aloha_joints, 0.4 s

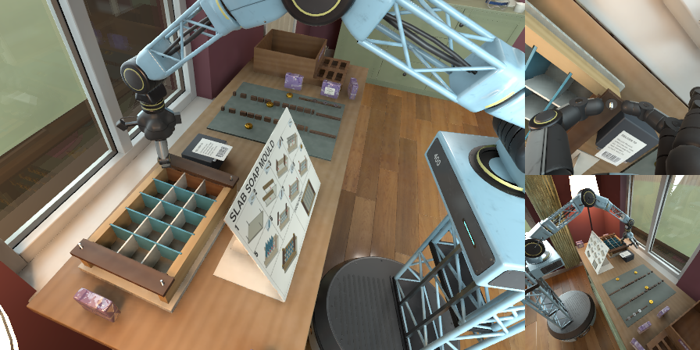R joints 3 61 -11 68 12 51 50, 893 -136 96, 0 -1 -100, 40 -92 1, 26, tips 0 -26 158, 30 124 157, 0 24 160, -30 124 157. Torso joints 604. Base. Camera 549 500 726, 4 -70 -72, -99 -12 6
[0.059, 1.070, -0.190, 1.189, 0.207, 0.896, 0.878, 0.17, 0.000, -0.026, 0.158, 0.030, 0.124, 0.157, 0.000, 0.024, 0.160, -0.030, 0.124, 0.157, 0.604, 0.000, 0.000, 0.000]

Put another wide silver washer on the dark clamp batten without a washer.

[0.059, 1.024, -0.193, 1.203, 0.200, 0.927, 0.866, 0.17, 0.000, -0.026, 0.157, 0.030, 0.124, 0.157, 0.000, 0.024, 0.160, -0.030, 0.125, 0.157, 0.604, 0.000, 0.000, 0.000]
